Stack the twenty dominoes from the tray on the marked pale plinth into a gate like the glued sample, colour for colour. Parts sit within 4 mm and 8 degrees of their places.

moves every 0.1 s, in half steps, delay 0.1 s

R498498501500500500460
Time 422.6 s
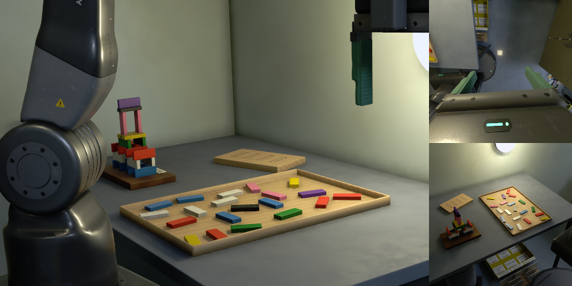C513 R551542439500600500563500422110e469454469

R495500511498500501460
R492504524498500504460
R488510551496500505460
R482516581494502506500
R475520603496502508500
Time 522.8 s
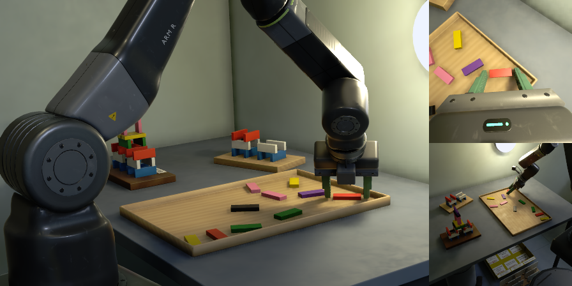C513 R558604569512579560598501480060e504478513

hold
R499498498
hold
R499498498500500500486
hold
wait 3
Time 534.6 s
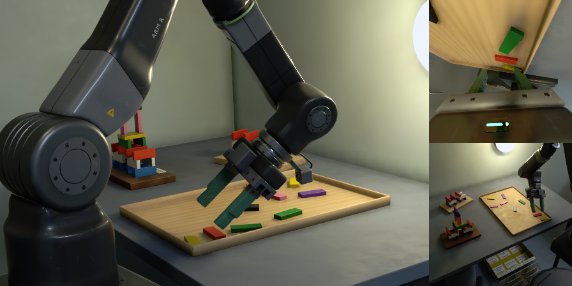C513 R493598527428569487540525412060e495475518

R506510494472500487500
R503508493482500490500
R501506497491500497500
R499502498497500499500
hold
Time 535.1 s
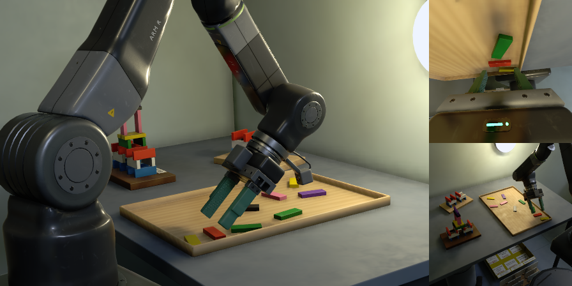C513 R495600526435571471541500409060e493477524

hold
hold
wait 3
R499508498
R499516498
R500516500500502500500
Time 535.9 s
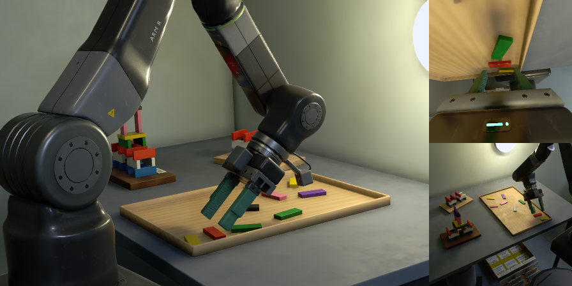C513 R495600526436571471541500409060e493477524

R500514500
R499508498
R497504499
hold
R499500498
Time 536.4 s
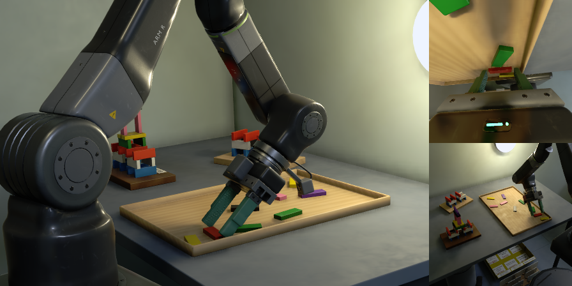C513 R495604526435571471540500409060e495479526

hold
hold
R499500498500500500486
hold
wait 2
R499496498
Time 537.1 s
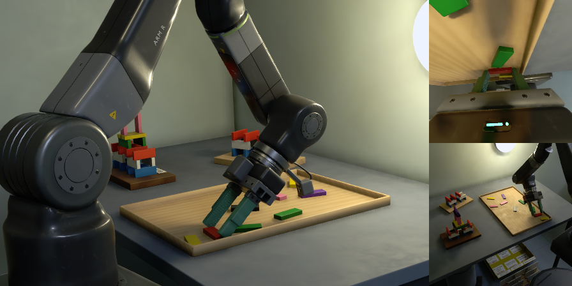C513 R495604526435571471540500409051e495479526

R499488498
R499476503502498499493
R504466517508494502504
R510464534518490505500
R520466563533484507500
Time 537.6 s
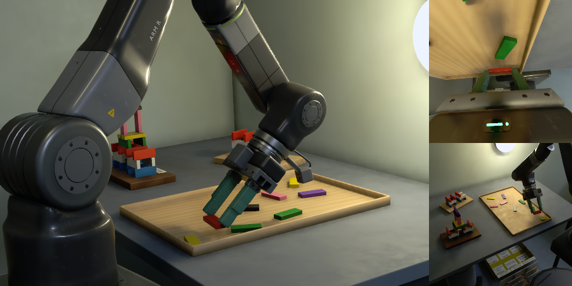C513 R495600528436571472542503409051e492477524

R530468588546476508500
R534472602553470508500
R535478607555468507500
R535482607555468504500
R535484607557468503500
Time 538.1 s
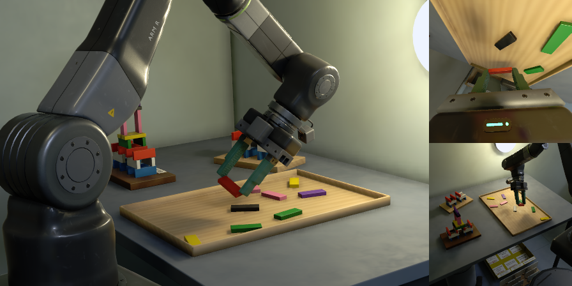C513 R504591555435575489562544435052e491477525

R536486608558468500500
R537488607557468496500
R537488607556468494500
R536488608557468491500
R536492608556468490500
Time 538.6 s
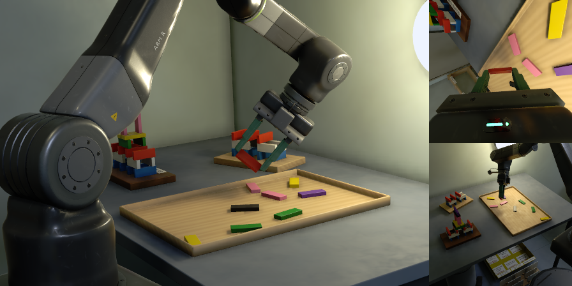C513 R514588585436577509576564488051e494483532

R536494608556468487500
R538494609554468484500
R538494609554468481500
R536496608553468479500
R536498608552468477500
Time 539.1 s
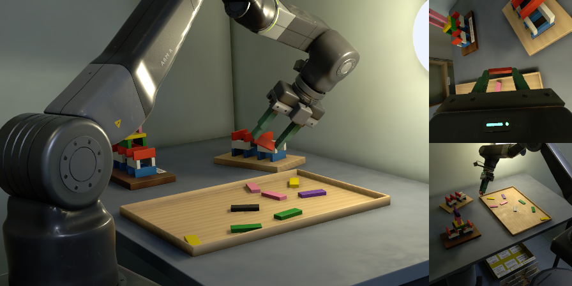C513 R523586612440576527579549538051e498494541

R536500606551470476500
R535504597548474475500
R527508578539480479500
R520512556528486484500
R511512531515492490500
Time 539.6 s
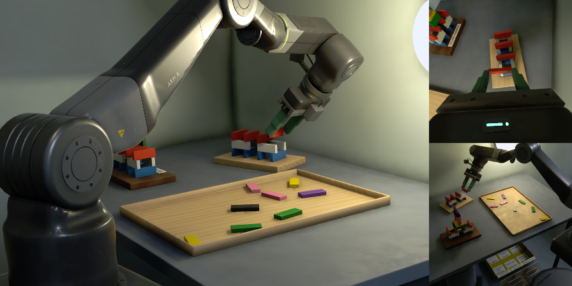C513 R532587639446572544569508572051e502510551

R504510509
hold
hold
hold
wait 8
R499502496503500501500
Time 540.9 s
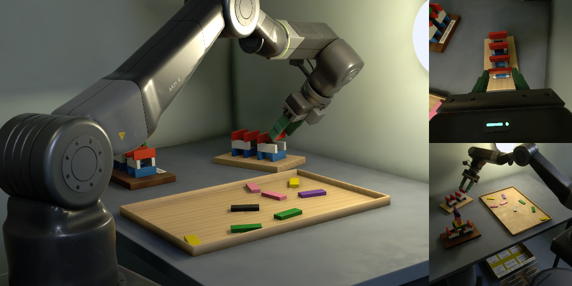C513 R533589644447571547566500575051e503514552

R499506496
R501508497
R501508497
hold
R499502498
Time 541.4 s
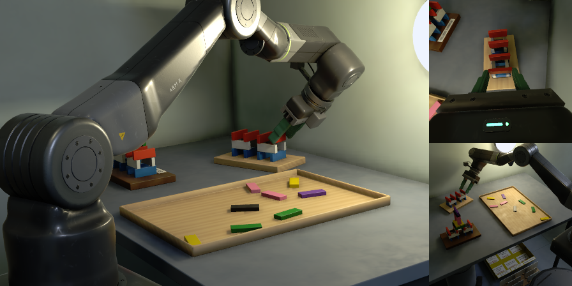C513 R533591643447570547566500575051e503515552

R499500498
hold
hold
hold
R499498498500500500510
R499498498500500500509
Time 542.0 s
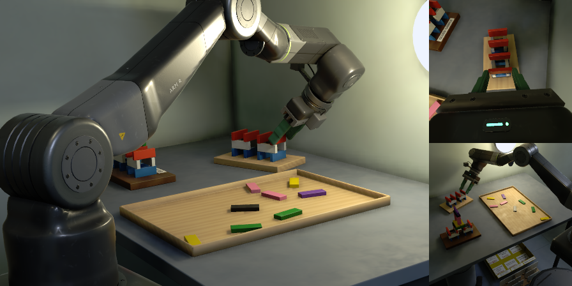C513 R533591643447570547566500575051e503515552

hold
hold
R499488498
R499472498
R499464484497500495500
